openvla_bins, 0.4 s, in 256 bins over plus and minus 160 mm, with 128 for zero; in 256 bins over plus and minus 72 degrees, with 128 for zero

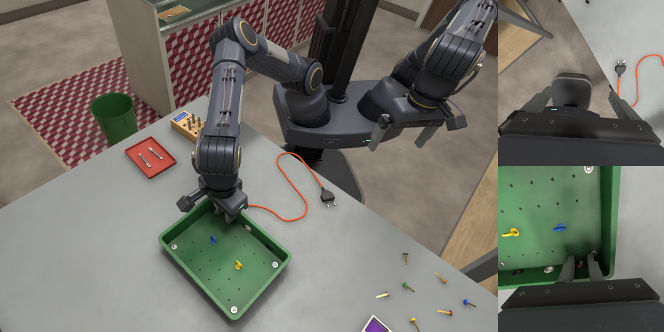R -58 114 728, -1 59 81, -71 -58 41, 24. L 348 -53 710, -6 63 77, -99 7 -13, 110. Camera 1462, 6 -63 -77

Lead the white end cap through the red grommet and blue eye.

128 128 129 128 128 128 14 128 128 128 128 128 128 255
